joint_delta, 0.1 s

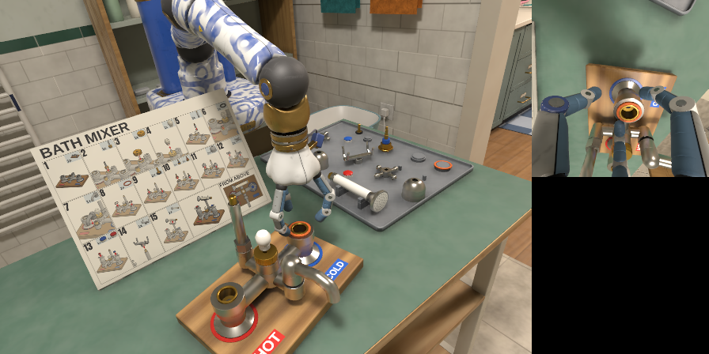R joints 26 64 31 57 -31 65 13, 663 -123 99, 0 0 -100, 98 -18 1, 63, tips 0 -39 147, 34 20 147, -36 19 147. Torso joints 595. Base. Camera 1072 -416 498, -74 43 -52, 56 81 -13

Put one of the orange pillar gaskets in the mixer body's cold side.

R475476502517509506527496t500500500i500500500m507500499 B500500500
